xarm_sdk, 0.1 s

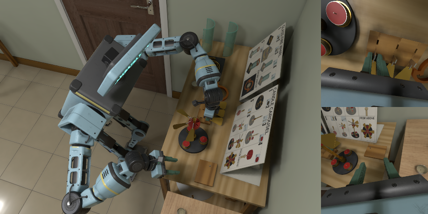R 524 -249 154, 70 40 -60, 50 -87 0, 49. L 575 120 38, -6 0 -100, -7 100 1, 14. Base. Camera 706 -661 1311, -26 49 -83, 92 37 -7
right.set_servo_cartesian([523.7, -249.3, 154.2, 179.6, -53.4, 30.0])
right.set_gripper_position(380)
left.set_servo_cartesian([575.0, 119.7, 38.4, 179.7, -3.4, -176.2])
left.set_gripper_position(108)
base.move(0.0, 0.0, 0.0)

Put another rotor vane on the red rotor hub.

left.set_servo_cartesian([575.8, 120.2, 39.4, 179.7, -3.3, -176.2])
left.set_gripper_position(0)
